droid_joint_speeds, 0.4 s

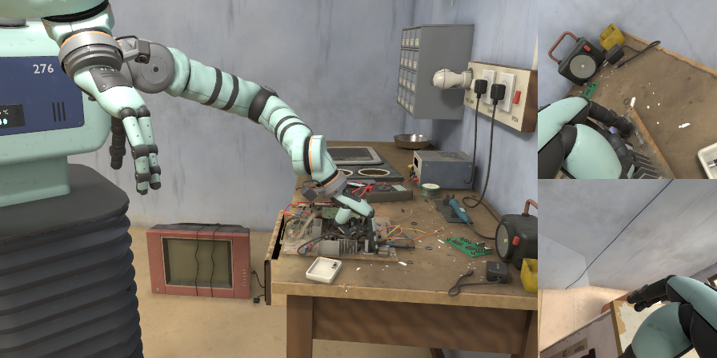R joints 122 37 -93 101 -129 87 -111, 505 32 287, 0 0 -100, 100 0 0, 81, tips 13 -10 103, 18 89 104, 3 90 105. L joints 3 72 -12 108 53 -81 102, 423 503 32, -1 -1 -100, -69 -72 1, 6, tips 18 -37 67, 18 -78 107, 5 -34 54. Torso joints 225. Camera 972 -134 422, -76 58 -30, 61 79 -1

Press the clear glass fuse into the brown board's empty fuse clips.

[0.00, 0.00, 0.00, 0.00, 0.00, 0.00, 0.00, 0.00, 0.000, 0.000, 0.000, 0.000, 0.000, 0.000, 0.000, 0.000, 0.000, 0.01, 0.02, 0.01, -0.01, 0.12, 0.00, -0.04, 0.92, 0.000, 0.000, 0.000, 0.000, 0.000, 0.000, 0.000, 0.000, 0.000, 0.000]
